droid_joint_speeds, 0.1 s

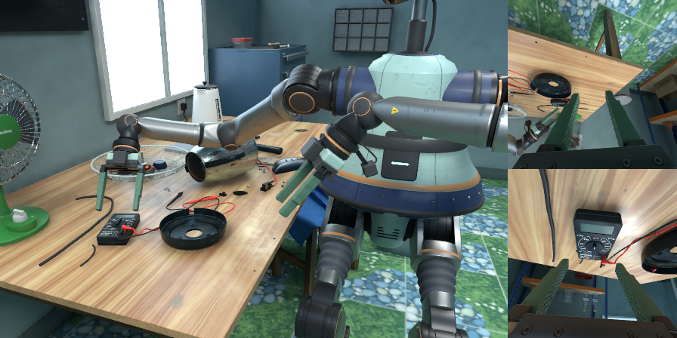R joints -30 50 64 75 89 -86 -68, 281 -646 72, 64 22 -73, -34 94 -1, 80. L joints 90 -1 -89 105 68 -60 46, 330 -204 172, 18 -58 -79, 92 39 -8, 44. Torso joints 120. Camera 983 -30 489, -88 -32 -34, -34 94 0

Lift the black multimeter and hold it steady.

[0.16, -0.08, -0.28, -0.13, -0.07, 0.19, -0.15, 0.00, 0.00, -0.01, 0.00, -0.01, 0.00, 0.00, -0.01, 0.45, -0.001]
